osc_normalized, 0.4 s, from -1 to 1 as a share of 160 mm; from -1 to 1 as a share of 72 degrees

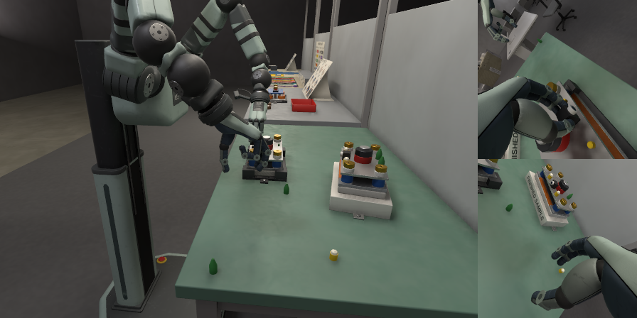R 372 -389 1017, 0 0 -100, 94 34 0, 53, tips 13 7 105, 20 71 106, 5 72 106, -8 34 55. L 367 0 951, -1 -1 -100, -1 100 -1, 15, tips 13 -25 104, 19 -53 105, 5 -53 105, -8 -36 47. Base. Camera 429 -935 1248, -11 92 -37, 99 12 1

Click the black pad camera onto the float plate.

[0.000, 0.000, 0.000, 0.000, 0.000, 0.000, -0.31, 0.000, 0.000, 0.000, 0.000, 0.000, 0.000, 0.000, 0.000, 0.000, 0.000, 0.000, 0.000, 0.003, -0.004, -0.056, 0.000, 0.004, -0.007, 1.00, 0.000, 0.000, 0.000, 0.000, 0.000, 0.000, 0.001, 0.007, -0.004, 0.000, 0.000, 0.000, 0.000, 0.000, 0.000]
